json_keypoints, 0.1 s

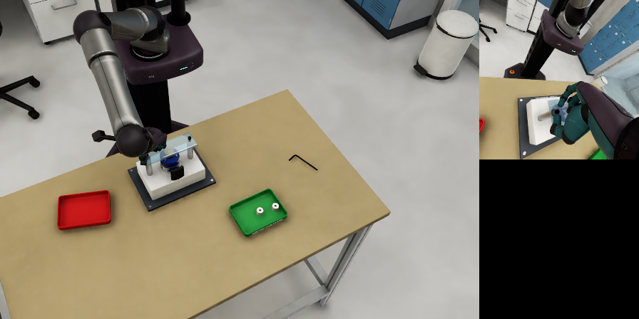R 516 -159 155, 0 0 -100, -82 57 0, 8, tips 18 30 107, 19 62 109, 7 44 65, -10 42 58, -22 41 53. Base. Camera 1347 -325 1255, -52 29 -80, 43 90 5
{"arm": {"points": [516.4, -159.2, 275.2, 527.9, -167.4, 155.2, 504.8, -151.5, 155.2], "thumb": [17.8, 30.1, 106.9], "index": [19.4, 62.0, 108.6], "middle": [6.7, 44.4, 64.6], "ring": [-9.6, 42.0, 58.0], "little": [-21.9, 40.8, 52.5]}, "base": [0.0, 0.0, 0.000]}

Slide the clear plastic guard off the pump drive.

{"arm": {"points": [516.5, -159.0, 275.1, 528.4, -167.6, 155.1, 504.3, -151.0, 155.1], "thumb": [17.9, 29.6, 107.0], "index": [18.4, 64.2, 107.6], "middle": [6.7, 43.4, 71.3], "ring": [-9.6, 40.0, 61.6], "little": [-21.3, 39.7, 57.0]}, "base": [-0.1, -0.1, 0.000]}
